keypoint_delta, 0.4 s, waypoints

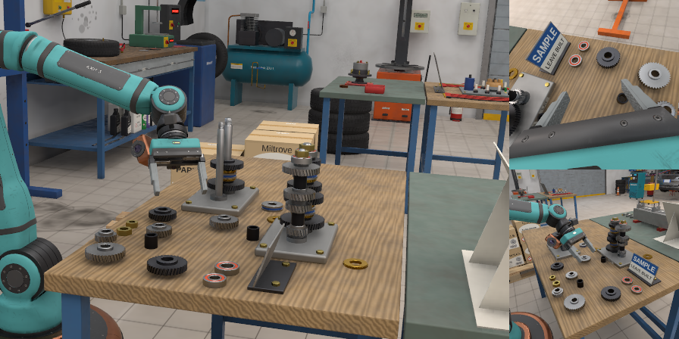R -147 401 1499, 21 71 -67, -95 0 -30, 95. Base. Camera 536, 1 23 97, 100 -5 0

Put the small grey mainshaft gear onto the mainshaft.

R482566371500501499500501499 B500500500
